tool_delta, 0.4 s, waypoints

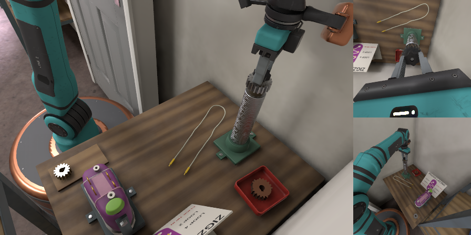R 198 344 431, 0 100 0, 59 0 81, 34. Camera 1373, 1 76 65, 100 -2 0

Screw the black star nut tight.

R500500500500500595466
